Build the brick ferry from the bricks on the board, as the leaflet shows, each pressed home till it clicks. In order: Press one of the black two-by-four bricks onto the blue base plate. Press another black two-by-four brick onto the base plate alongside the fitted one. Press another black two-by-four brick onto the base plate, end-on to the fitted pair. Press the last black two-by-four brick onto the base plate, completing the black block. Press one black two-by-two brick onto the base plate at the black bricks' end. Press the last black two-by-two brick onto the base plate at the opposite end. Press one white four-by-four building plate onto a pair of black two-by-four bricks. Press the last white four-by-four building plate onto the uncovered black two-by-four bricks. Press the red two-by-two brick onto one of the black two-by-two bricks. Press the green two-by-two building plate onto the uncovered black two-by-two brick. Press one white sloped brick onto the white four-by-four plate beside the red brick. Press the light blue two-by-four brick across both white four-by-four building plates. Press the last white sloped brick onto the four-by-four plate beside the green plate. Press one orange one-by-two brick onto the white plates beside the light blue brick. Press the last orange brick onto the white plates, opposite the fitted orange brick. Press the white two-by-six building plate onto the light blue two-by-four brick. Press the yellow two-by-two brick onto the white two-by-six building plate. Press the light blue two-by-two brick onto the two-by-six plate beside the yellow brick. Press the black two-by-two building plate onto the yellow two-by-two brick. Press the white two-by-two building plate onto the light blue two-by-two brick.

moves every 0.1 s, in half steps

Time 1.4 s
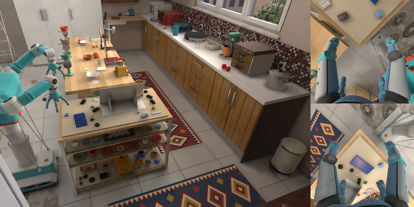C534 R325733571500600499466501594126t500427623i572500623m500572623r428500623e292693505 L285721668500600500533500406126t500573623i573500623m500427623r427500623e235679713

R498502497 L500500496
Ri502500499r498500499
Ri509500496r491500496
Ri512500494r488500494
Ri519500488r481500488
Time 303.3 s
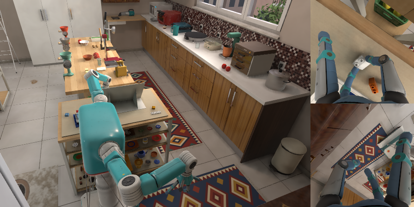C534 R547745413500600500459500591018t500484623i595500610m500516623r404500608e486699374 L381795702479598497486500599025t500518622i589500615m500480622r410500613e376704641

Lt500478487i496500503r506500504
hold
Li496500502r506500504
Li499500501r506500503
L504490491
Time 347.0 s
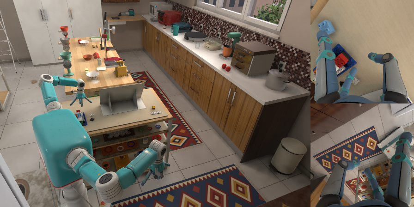C534 R512745430500600499434501575018t500485623i595500610m500516623r404500608e461696375 L339783649491599489452505588042t500528623i591500613m500472623r406500610e293702607

Lr498500498
Lr497500497
hold
hold
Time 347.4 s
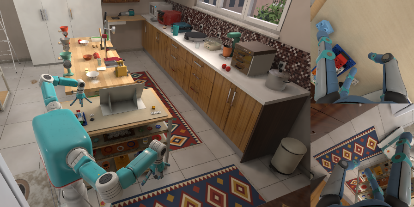C534 R512745430500600499434501575018t500485623i595500610m500516623r404500608e461696375 L339784649491599489452505588042t500528623i591500613m500472623r406500610e293702607

hold
hold
L499498494
hold
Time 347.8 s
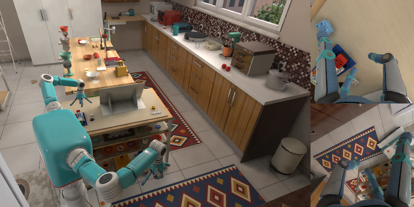C534 R512745430500600499434501575018t500485623i595500610m500516623r404500608e461696375 L339784649491599489452505588042t500528623i591500613m500472623r406500610e293702607

L500498496
hold
hold
R496500493 L500496496
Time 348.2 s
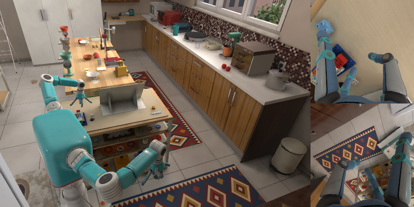C534 R512745430500600499434501575018t500485623i595500610m500516623r404500608e461696375 L339783649491599489452505588042t500528623i591500613m500472623r406500610e293702607

R496494493e520518502 L500488496e518490511
R496482493e520508502 L500476496e515482510
R495472491e520502502 L500466496e515474510
R496462493e523500503 L497462495e512472509
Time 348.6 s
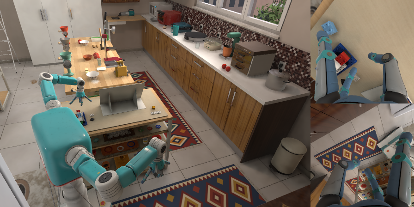C534 R511740430500600499434501575018t500485623i595500610m500516623r404500608e461693375 L339778649491599490452505588042t500528623i591500613m500472623r406500610e293698607

R498456492e524498505 L501450497e509468508
R498456492e524496505 L500452496e512468509
R498462492e524498505 L500458496e512468509
R499464494e524496505 L500460496e513468511
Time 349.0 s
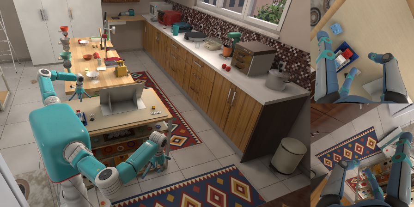C534 R512730430500600499434501575018t500485623i595500610m500516623r404500608e462687374 L339768649491599490452505588042t500528623i591500613m500472623r406500610e292691607

R496464493e522492506 L500460496e513466511
R496462493e522492506 L500458496e513466511
R498460492e522490506 L500456496e513466511
R498460492e523488508 L500456496e513466511
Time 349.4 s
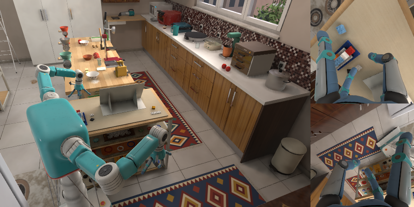C534 R512721430500600499434501575018t500485623i595500610m500516623r404500608e463680374 L339759649491599490452505588042t500528623i591500613m500472623r406500610e292682607

R496458493e521486509 L499452498e513466511
R496460493e521488509 L498454497e513468511
R496460493e521488509 L500456496e513468511
R498460492e521486509 L500458496e513468511
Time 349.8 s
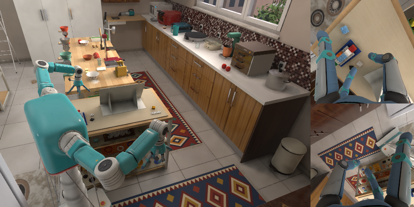C534 R512711430500600499434501575018t500485623i595500610m500516623r404500608e464672374 L339750649491599490452505588042t500528623i591500613m500472623r406500610e292673607

R498458492e520484511 L498454497e513466511
R498462492e520484511 L498458497e513470511
R498466492e519486510 L500460496e513472511
R498464492e520486511 L500458496e513472511
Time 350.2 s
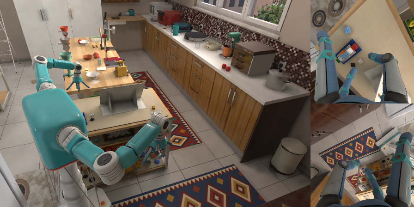C534 R512703430500600499434501575018t500485623i595500610m500516623r404500608e464664374 L339741649490599490452505588042t500528623i591500613m500472623r406500610e291664607

R496464493e520486511 L500460496e513474511
R496464493e520486511 L500460496e513476511
R496466493e520488511 L500462496e513478511
R499468494e520490511 L500464496e513480511
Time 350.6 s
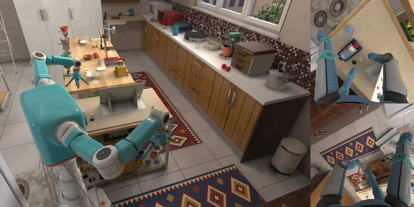C534 R512694430500600499434501575018t500485623i595500610m500516623r404500608e464656374 L339733649490599490452505588042t500528623i591500613m500472623r406500610e291657607

R498472492e520490511 L500468496e513482511
R498478492e519490510 L500474496e514484513
R498486492e519494510 L500482496e515492514
hold
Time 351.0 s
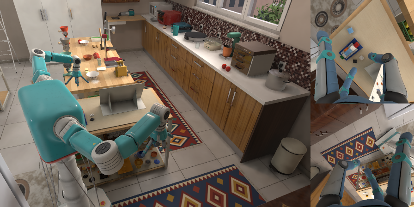C534 R512690430500600499434501575018t500485623i595500610m500516623r404500608e464649374 L339728649490599489452505588042t500528623i591500613m500472623r406500610e291651607

hold
hold
hold
hold
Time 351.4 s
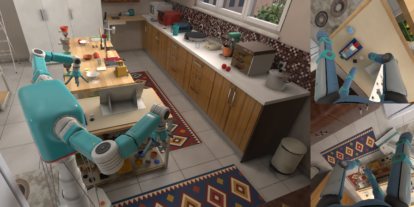C534 R512690430500600499434501575018t500485623i595500610m500516623r404500608e464649374 L339728649490599490452505588042t500528623i591500613m500472623r406500610e291651607

B502500499
B509500493
B522500483
B535499469
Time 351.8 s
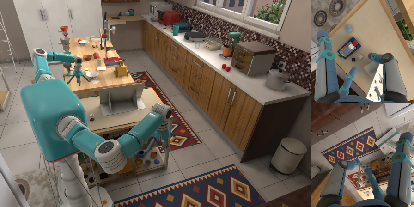C534 R516689431501600500435501576018t500485623i595500610m500516623r404500608e468649376 L344728652491599490453504588042t500528623i591500613m500472623r406500610e295651610

R505506501 L510502506498500501500 B546498453
R518504515 B551497445
B558500450
B561501447
